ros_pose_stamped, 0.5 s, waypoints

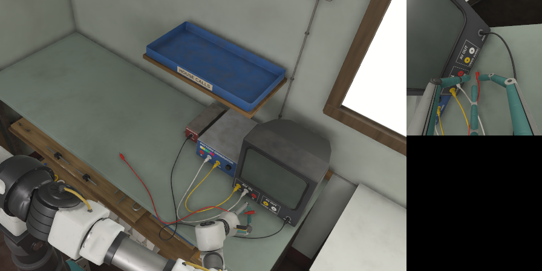R 569 -478 46, 82 -8 -57, -56 7 -82, 22, tips 0 -17 200, 15 9 200, -15 9 200. Base. Camera -183 -690 1283, 58 34 -74, 57 -81 8
pose: {position: {x: 0.5687, y: -0.4784, z: 0.0461}, orientation: {x: -0.591, y: 0.659, z: -0.344, w: 0.314}}
gripper: {position: 0.0219}
thumb: {thumb_x: 0.0000, thumb_y: -0.0168, thumb_z: 0.1999}
index: {index_x: 0.0151, index_y: 0.0089, index_z: 0.1998}
middle: {middle_x: -0.0153, middle_y: 0.0089, middle_z: 0.1998}
base: {forward: 0.0000, left: 0.0000, turn_left: 0.000}

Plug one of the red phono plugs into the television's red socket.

pose: {position: {x: 0.5693, y: -0.4762, z: 0.0429}, orientation: {x: -0.549, y: 0.725, z: -0.331, w: 0.251}}
gripper: {position: 0.0222}
thumb: {thumb_x: 0.0000, thumb_y: -0.0169, thumb_z: 0.1999}
index: {index_x: 0.0151, index_y: 0.0088, index_z: 0.1998}
middle: {middle_x: -0.0160, middle_y: 0.0091, middle_z: 0.1991}
base: {forward: 0.0000, left: 0.0001, turn_left: 0.000}
